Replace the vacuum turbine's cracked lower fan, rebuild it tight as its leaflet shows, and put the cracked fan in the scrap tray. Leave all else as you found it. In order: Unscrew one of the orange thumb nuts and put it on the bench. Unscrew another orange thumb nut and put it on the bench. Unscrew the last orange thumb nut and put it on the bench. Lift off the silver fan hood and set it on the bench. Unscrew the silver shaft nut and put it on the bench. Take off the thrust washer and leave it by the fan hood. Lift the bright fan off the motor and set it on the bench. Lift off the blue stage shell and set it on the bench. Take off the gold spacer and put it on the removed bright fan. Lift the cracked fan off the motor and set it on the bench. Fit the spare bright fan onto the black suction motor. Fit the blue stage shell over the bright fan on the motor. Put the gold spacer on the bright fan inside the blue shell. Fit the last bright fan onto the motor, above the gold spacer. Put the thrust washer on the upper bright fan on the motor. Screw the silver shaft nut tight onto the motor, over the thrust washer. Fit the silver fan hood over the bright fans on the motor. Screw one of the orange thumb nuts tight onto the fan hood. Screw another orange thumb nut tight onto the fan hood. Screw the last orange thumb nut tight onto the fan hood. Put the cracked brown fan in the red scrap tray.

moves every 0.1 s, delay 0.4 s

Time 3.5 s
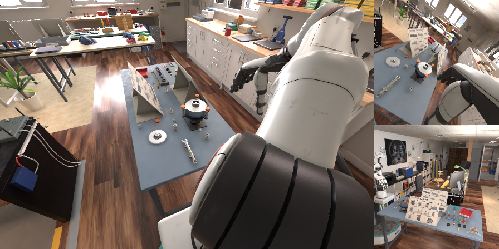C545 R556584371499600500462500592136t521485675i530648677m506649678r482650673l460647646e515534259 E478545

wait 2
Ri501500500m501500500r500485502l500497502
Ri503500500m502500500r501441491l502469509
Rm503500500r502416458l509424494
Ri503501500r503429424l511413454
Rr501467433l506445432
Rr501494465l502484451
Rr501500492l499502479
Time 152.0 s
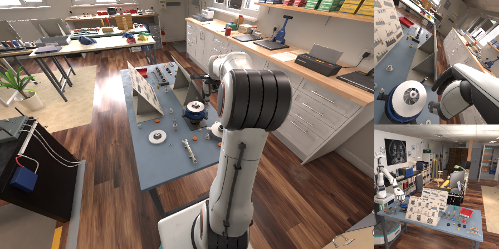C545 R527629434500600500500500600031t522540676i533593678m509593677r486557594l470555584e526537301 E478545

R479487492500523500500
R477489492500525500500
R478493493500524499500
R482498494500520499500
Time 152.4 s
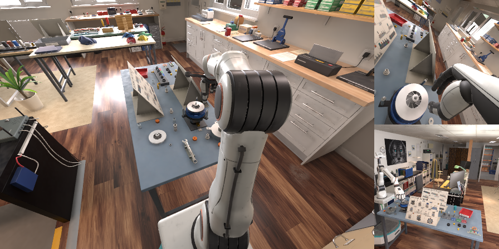C545 R522625432500600500519500598032t522540676i533593678m509593677r486557594l470555585e523536298 E478545

R488504496500513499500
R494512497499507500500
R497518498499503500500
R499522499
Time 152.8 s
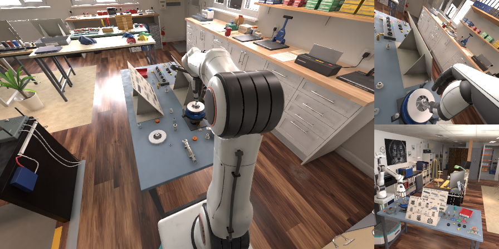C545 R513622429500600501552500585032t522540676i533593678m509593677r486557594l470555585e519537298 E478545

R500520499
R501515499
R501508499
R500502499
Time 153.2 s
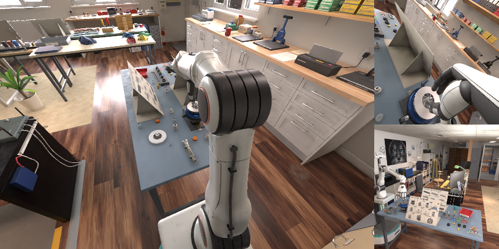C545 R511628428500600500561500579032t522540676i533593678m509593677r486557594l470555585e517538301 E478545

hold
hold
hold
Rt500504500i500496500m500496500
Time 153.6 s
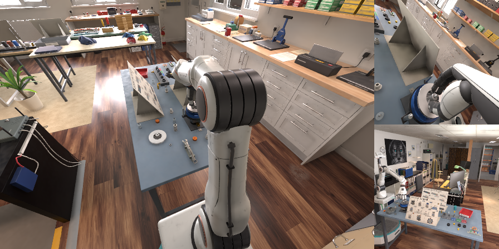C545 R511634428500600500561500580032t522540676i533593678m509593677r486557594l470555585e517538302 E478545

Rt500510500i500491500m500490500
Rt500511500i500489500m500489500
Rt500502500i500499500m500499500
Rt501508497i499498499m500497498r500501497l500501498
Rt501515494i499495497m500494496r500500496l501500496
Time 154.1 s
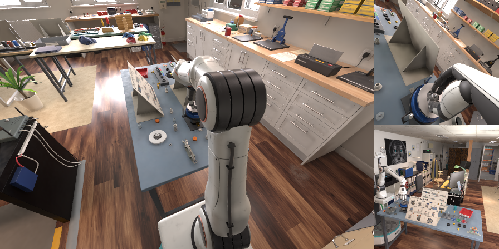C545 R511634428500600500561500580024t522544676i534589678m509589678r486557594l470555585e517538302 E478545

Rt502519493i499492497m499491496r500500496l501501496
Rt501515496r500500496l501501496
Rt500509497i499496499m500494498r500500496l501501496
Rt500510497m500494498r500500496
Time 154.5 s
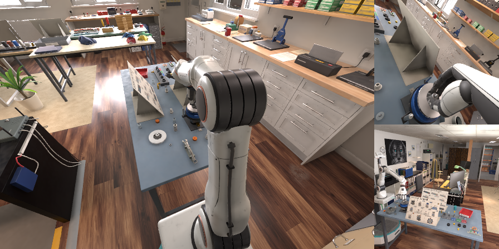C545 R511634428500600500561500580013t522551675i533584677m509586677r486558591l470556583e517538302 E478545

Rm500495498r500501496l500501497
R501494500m500494498r499501496l500501497
R501486499r499501496l500501497
R501477499t501513496i499495498m500493497r499501497l500501497
